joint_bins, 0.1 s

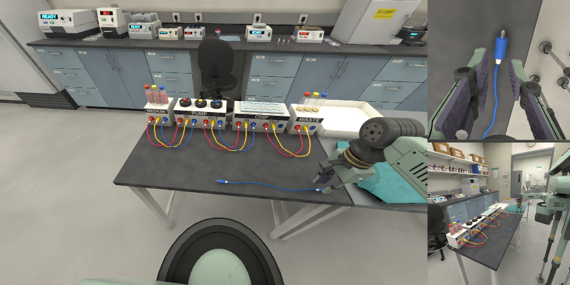R joints 111 106 -86 113 107 -87 85, 497 -353 48, 0 0 -100, -99 -13 0, 24. Torso joints 580. Base. Head 5 47. Camera 235 7 509, 68 6 -73, 9 -100 0

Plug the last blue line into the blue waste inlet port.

128 128 127 129 127 129 133 50 128 128 128 128 128 128
